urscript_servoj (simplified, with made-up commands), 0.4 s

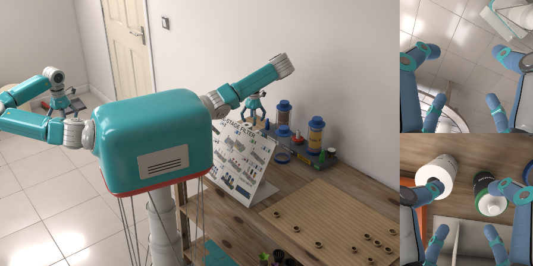R joints 27 112 -59 108 -76 54 25, 284 -588 167, 0 -1 -100, -94 34 -1, 70, tips 0 -41 123, 41 0 123, 0 42 123, -41 0 123. L joints 76 79 -53 125 -73 98 -31, 355 294 346, 0 0 -100, -9 -100 0, 80, tips 0 46 123, 47 0 123, 0 -47 123, -46 0 123. Torso joints 581. Base. Camera -1408 338 1259, 80 -30 -52, -38 -92 -5
right: servoj([0.4702, 1.9575, -1.0348, 1.8829, -1.3308, 0.9500, 0.4342])
right: rq_move(114)
right: set_thumb([0.000, -0.041, 0.123])
right: set_index([0.041, 0.000, 0.123])
right: set_middle([0.000, 0.042, 0.123])
right: set_ring([-0.041, 0.000, 0.123])
left: servoj([1.3281, 1.3857, -0.9243, 2.1730, -1.2789, 1.7171, -0.5372])
left: rq_move(94)
left: set_thumb([0.000, 0.046, 0.123])
left: set_index([0.047, 0.000, 0.123])
left: set_middle([0.000, -0.047, 0.123])
left: set_ring([-0.046, 0.000, 0.123])
set_torso([0.581])
set_base([0.000, 0.000, 0.0000])

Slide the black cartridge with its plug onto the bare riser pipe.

right: servoj([0.3857, 2.0705, -1.1250, 2.0043, -1.3178, 0.7642, 0.4095])
right: set_middle([0.000, 0.042, 0.124])
right: set_ring([-0.042, 0.000, 0.124])
